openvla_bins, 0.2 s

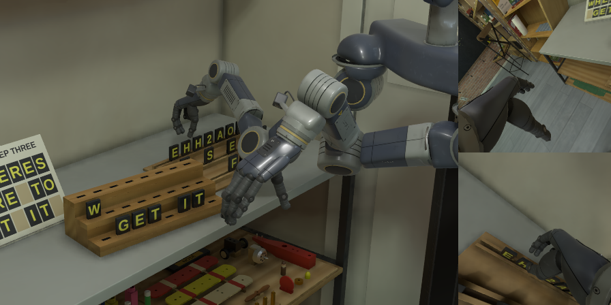R -129 -63 2252, -8 92 39, -77 -31 55, 21, tips 15 28 125, 24 65 125, 7 65 125, -10 40 66, -21 39 60. L 49 101 1370, -2 93 36, 91 -13 39, 96, tips 15 12 123, 21 -106 124, 4 -106 125, -13 -107 122, -28 -104 102. Base. Camera 843, 2 -93 -36

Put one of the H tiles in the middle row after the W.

129 134 134 128 128 128 57 128 128 128 128 128 128 128 128 128 128 128 128 128 128 128 128 128 128 128 128 128 255 128 128 128 128 128 128 128 128 128 128 128 128 128 128 128 128 128 128
